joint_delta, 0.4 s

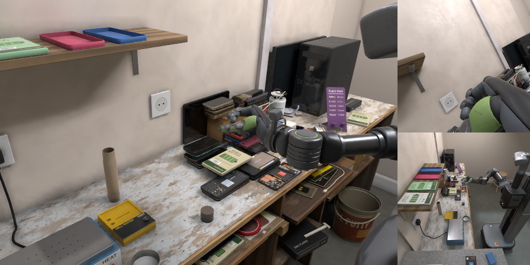R joints 149 78 47 141 23 68 -21, 518 -160 1042, 87 43 -24, 48 -85 19, 32, tips 17 14 113, 22 38 90, 6 86 114, -11 34 71, -23 36 63. Torso joints 615. Camera 51 399 1363, 64 -63 -44, -69 -72 2

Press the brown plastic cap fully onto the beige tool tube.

R456654421493494289277499t500500500i500500501m500500500r500503493l498503495
